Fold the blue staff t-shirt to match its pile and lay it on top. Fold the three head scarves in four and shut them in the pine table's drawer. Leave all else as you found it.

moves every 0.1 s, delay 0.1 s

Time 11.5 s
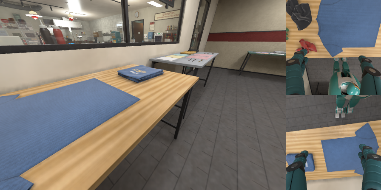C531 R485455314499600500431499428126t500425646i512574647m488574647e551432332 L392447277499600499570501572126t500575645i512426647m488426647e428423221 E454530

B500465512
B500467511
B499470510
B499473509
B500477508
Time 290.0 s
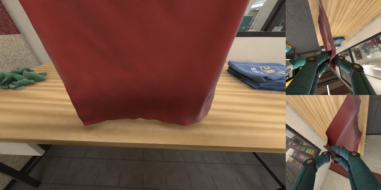C536 R544463302450566556462542417000t500494645i512501646m488502647e623480259 L460464302583550525486475596000t500506646i512496648m488496648e366449229 E500535

R500502499505492493500 L500503499499500500500
R500502499505492493500 L500503499499501499500
R500503500504493493500 L500503500499501499500
R500503500504493493500 L500502500499501500500
R500503501504493494500 L500503501
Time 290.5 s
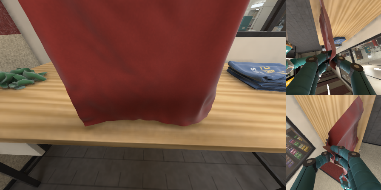C536 R544465301451568555479552417000t500494645i512501646m488502647e623479259 L460465301584550523487477596000t500506646i512496648m488496648e366450229 E500535

R500505506503494494500 L500506506499499500500
R500508512501497493500 L500509512
R499510517500499494500 L500510517500498500500
R499511519500500496500 L500511519
R500511519500500497500 L500512519500499500500
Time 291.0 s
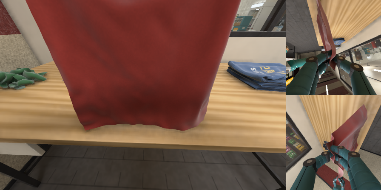C536 R544469307455571554491556418000t500494645i512501646m488502647e622479260 L460469307583550524485478596000t500506646i512496648m488496648e367452233 E500535

R500511519500500496500 L500512519500498500500
R500512518500500497500 L500513518
R500513517500500498500 L499514517501499501500
R500515517500501498500 L500516517
R500515517500501497500 L500515516501499502500
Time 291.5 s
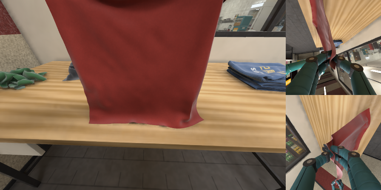C536 R544476317459574553494556417000t500494645i512500646m488502647e620481262 L460476317582550526484477596000t500506646i512496648m488496648e369458241 E500535

R500515516 L500516516
R500515515499500498500 L500516515501499501500
R500516515499501498500e494508505 L500517515501499501500
R499515515500501498500e493508505 L499516515501499501500
R499516515500500497500 L500516515
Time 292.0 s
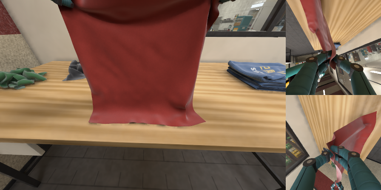C536 R544486327464577552496555417000t500494645i512500646m488502647e616485265 L460486327581552528483475595000t500506646i512496648m488496648e372464248 E500535

R500514516500501497500 L500515516501499501500
R500516516499501498500 L500517515501499502500
R500516516499500498500 L500516515
R500515516500501498500 L500515516501499502500
R500515516i500488494 L500516516
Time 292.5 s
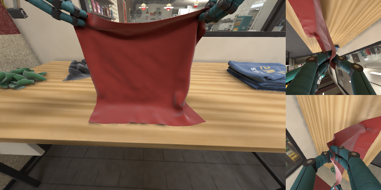C536 R544494335467579552498554416000t500494645i512500646m488502647e614487267 L460494335580553529483474595000t500506646i512496648m488496648e374469253 E500535

R500515516500501499500 L500515516501500501500
R500515516 L500516516502500502500
R500514517500500498500 L500515517502499502500
R499515517 L500515517501499502500
R500515516500501499500 L499515516501499502500
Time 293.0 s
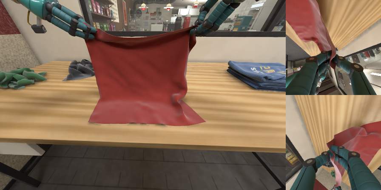C536 R544502344470580552498554416000t500494645i512500646m488502647e611490269 L460502344578555531483471594000t500506646i512496648m488496648e379474259 E500535

R500514516500501499500 L500515516
R500514516500501498500 L500515516502500501500
R500515517 L500515516502500502500
R499515517500501499500 L500515516501499502500
R500514517500501499500 L500515517501499502500
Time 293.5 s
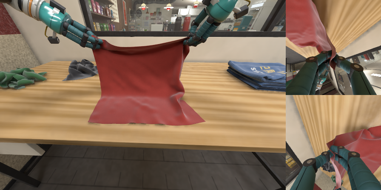C536 R544511353473581552498553415000t500494645i512500646m488502647e606492271 L460511353576556533484468593000t500506646i512496648m488496648e385478264 E500535

R500514517500501498500 L500515517502499502500
R500514516 L500514515
R500511512 L499511512501499501500
R500507508 L500507508
L500503504
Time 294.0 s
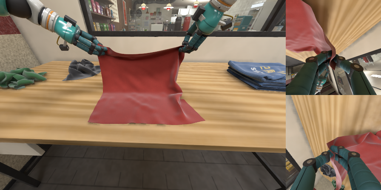C536 R544518361475582552498553415000t500494645i512500646m488502647e601493274 L460518361574557535483466592000t500506646i512496648m488496648e391482269 E500535

L500501501500500501500
R500500500500500499500
hold
hold
hold
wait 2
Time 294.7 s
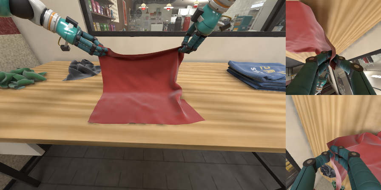C536 R544518362476582552499553415000t500494645i512500646m488502647e601493274 L460518362574558535483465592000t500506646i512496648m488496648e392483270 E500535

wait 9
R501497497t500516492i500489495m500488494 L500498497500501500500t500483491i500515493m500514493
R501494494500501500500t500514493i500491495m500490494 L500494494500501499500t500485493i500513494m500512494
R502490489499501500500t500512494i500492496m500491495 L500489490500501499500t500487493i500512494m500511494
R503486486498501499500t500511495i500493497m500492496 L500486486t500488494i500511495m500510495
R504484485498501499500t500510495 L499484485501502499500i500510495
R504485484498501499500t500509496i500494498m500493497 L500484484t500489495m500509495
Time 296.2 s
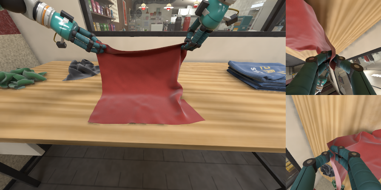C536 R545514358477583551498552415000t500494645i512501646m488502647e603491273 L460514357575557534484465593000t500506646i512496648m488496648e389480268 E500535

R504486484498501499500e505497498 L500485484500502499500i500510496m500509496
R504484484499501499500 L500484485500502499500t500490496
R504485484498501499500i500494497 L500484485500502500500i500509496
R503484485498501499500t500509496 L500484485500502500500m500509496
R503484485498501499500m500493497 L500484485500502499500
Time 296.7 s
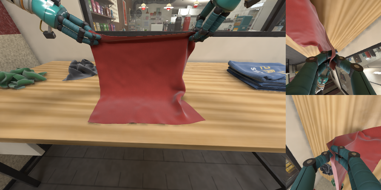C536 R547505349479585549497550413000t500494646i512501647m488502647e607488272 L460505349577556532487465593000t500506646i512495648m488495648e383476262 E500535

R504485485498501499500t500508496 L499484484500502499500
R504484485 L499484484500502499500
R504485485498501499500 L499485485500502499500t500491496
R504489488 L499489489
R503493493 L499493493500501500500
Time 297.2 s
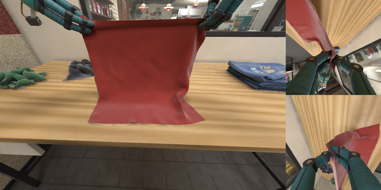C536 R549496340481586547496547412000t500494645i512501646m488503647e610484271 L460497340579554529490465593000t500506646i512495648m488495648e378472257 E500535

R502496497
L498499500
hold
hold
hold
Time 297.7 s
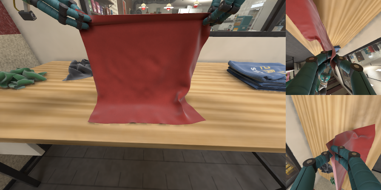C536 R549494338482587546496547412000t500494645i512501646m488503647e610483271 L460494338579554528491465593000t500506646i512495648m488495648e377471256 E500535

hold
hold
hold
hold
hold
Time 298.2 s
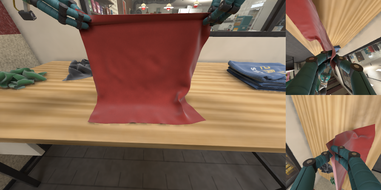C536 R549494338482587546496546412000t500494645i512501646m488503647e610483271 L460494338579554528491465593000t500506646i512495648m488495648e377471256 E500535

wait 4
R501498498500501500500 L499498498
R501494495500502501500 L499494495
R501488490500503502500 L498489491500500499500
R501485486500504502500 L499485487499499499500
R500484484500504502500e506489497 L499483485
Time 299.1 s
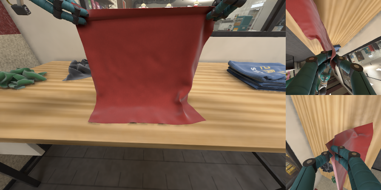C536 R549491335482586547492546412000t500494645i512501646m488503647e611482271 L460491334580554528490465593000t500506646i512495648m488495648e376469254 E500535

R500484484499504503500e510483495 L499483484499500500500
R501485484499504503500e512479493 L499484483498500499500
R501486483499504503500e511480493 L499485483
R500485482500504503500e509484494 L499484483499500499500
R500485482500504503500e508483493 L499485483499500499500e494486487
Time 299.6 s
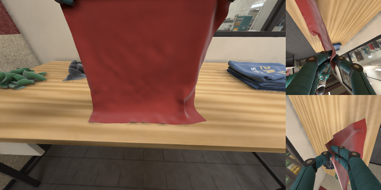C536 R549482325481586548483545412000t500494645i512501646m488503647e616473268 L460482325580553528489468594000t500506646i512495648m488495648e372463248 E500535

R500486482499504503500e508481492 L499486483498499499500
R500485482499505503500e507483493 L499485482
R500488482499504503500 L499487482499500499500
R500487482500503503500 L499487482499501499500
R500487481500503503500e507486491 L499487481499501499500
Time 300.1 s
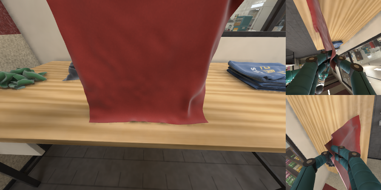C536 R549474315480585549474544414000t500493646i512502646m488503647e620465265 L460475315581552527488470595000t500506646i512495648m488495648e369457241 E500535

R500488480500502502500e509481488 L500487481499501499500
R500488480500502503500e508485489 L500487480499501498500
R501489481499502503500 L499489480499501498500
R500489480499502503500 L499489481499502499500
R500490481500502503500 L499489482
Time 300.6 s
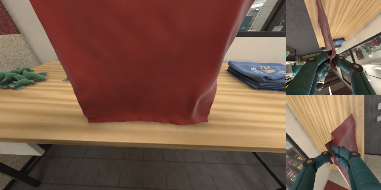C536 R549467304478584550469543415000t500493646i512502646m488503647e623458260 L460468304583551524489472595000t500506646i512495648m488495648e366451233 E500535

R500492485500502502500 L499492485500501499500
R500495490 L500495490
R500498495 L499498496
hold
hold
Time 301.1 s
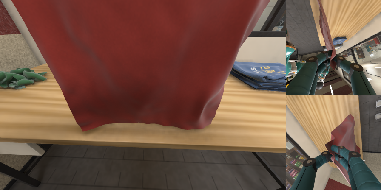C536 R548465298477583551466542416000t500493646i512502646m488503647e625455257 L460465298583550523490472596000t500506646i512495648m488495648e366448227 E500535

hold
hold
hold
hold
hold
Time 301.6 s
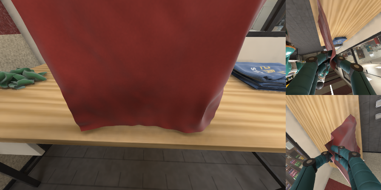C536 R548464298477583550466542416000t500493646i512502646m488503647e625455258 L460465298583550523490472596000t500506646i512495648m488495648e366448227 E500535

hold
hold
hold
hold
hold
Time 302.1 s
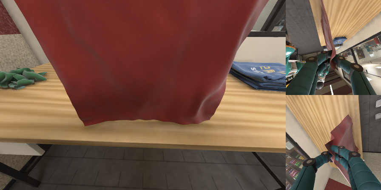C536 R548464298477583550466542416000t500493646i512502646m488503647e625455258 L460465298583550523490472596000t500506646i512495648m488495648e366448227 E500535

hold
hold
hold
hold
hold
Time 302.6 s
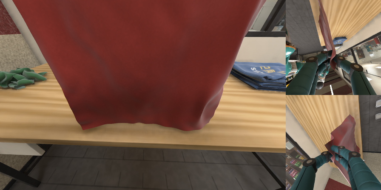C536 R548464298477583550466542416000t500493646i512502646m488503647e625455258 L460465298583550523490472596000t500506646i512495648m488495648e366448227 E500535

hold
hold
hold
hold
hold
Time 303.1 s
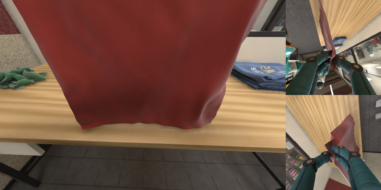C536 R548464298477583550466542416000t500493646i512502646m488503647e625455258 L460465298583550523490472596000t500506646i512495648m488495648e366448227 E500535

hold
hold
hold
hold
hold
hold
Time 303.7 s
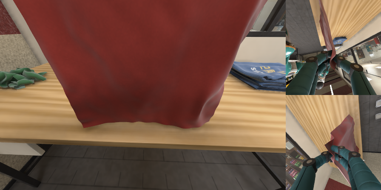C536 R548464298477583550466542416000t500493646i512502646m488503647e625455258 L460465298583550523490472596000t500506646i512495648m488495648e366448227 E500535

hold
hold
hold
hold
hold
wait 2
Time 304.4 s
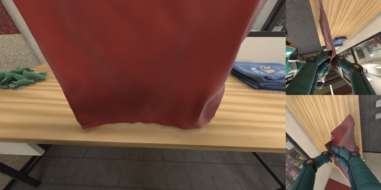C536 R548464298477583550466542416000t500493646i512502646m488503647e625455258 L460465298583550523490472596000t500506646i512495648m488495648e366448227 E500535

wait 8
R501500501
R500501504 L500501504
R500503509 L500503509
R500506516500499499500 L500506516499499500500
R500509522500498499500 L500509522
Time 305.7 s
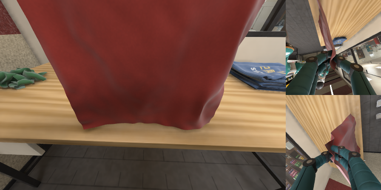C536 R548465301477583550466542416000t500493646i512502646m488503647e624456258 L460466301583550523490473596000t500506646i512495648m488495648e366449229 E500535

R499511524500498499500 L500511524500499500500
R499511523500498498500 L500511523500498500500
R499511522501498498500 L499512522
R499513522500498498500 L499513522
R500515522500498498500 L499515522501499501500
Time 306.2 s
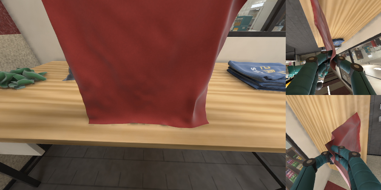C536 R548473315478584549472542414000t500493646i512502646m488503647e621461263 L460473315583550525488473596000t500506646i512495648m488495648e369457241 E500535

R500515521500498498500 L499516521
R499516520500498498500 L499517520501499501500
R499516519500498498500 L499517519501499502500
R499517519500498499500 L499517518501499502500
R500517519500498499500 L499518518502499502500
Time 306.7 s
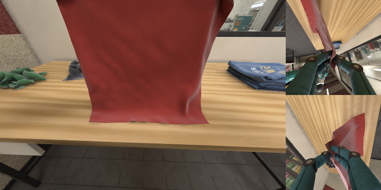C536 R547481325479585548476543413000t500493646i512502646m488503647e618465266 L460481325582552526487472595000t500506646i512495648m488495648e371462247 E500535

R500518518500498498500 L499519518
R499517519500498498500 L499518519501499501500
R499517519500499498500 L498518519501499501500
R499517519500499498500 L498517519501499502500
R499517519501498499500 L499518519501499502500
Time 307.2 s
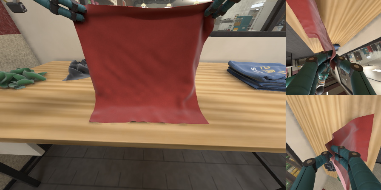C536 R547491336481587546481543412000t500493646i512502646m488503647e615470269 L459491336580553528487469594000t500506646i512495648m488495648e375468254 E500535

R500517520 L499517519502499502500
R500517520501499499500 L499517519502498502500
R499516519501499499500 L499516519
R499516519502499499500 L499517519501498502500
R499517519 L499518519
